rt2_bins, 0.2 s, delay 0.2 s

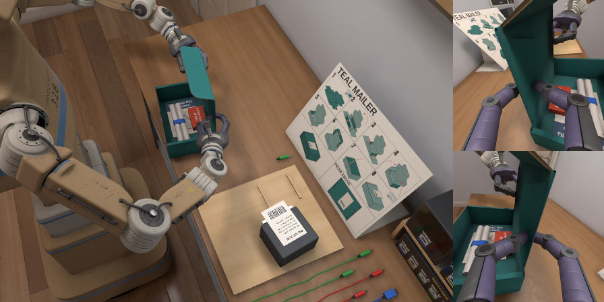R 502 -150 886, 40 89 -23, 92 -37 14, 0, tips 0 -7 143, 0 8 144. L 540 36 889, 24 -93 -27, -97 -20 -14, 1, tips 0 14 142, 0 -4 143. Base. Camera 224 -897 1910, 21 50 -84, 91 -40 -1

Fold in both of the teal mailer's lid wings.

0 137 122 128 128 128 141 255 128 128 128 128 128 128 128 123 128 129 129 140 255 128 128 128 128 128 128 128 128 128
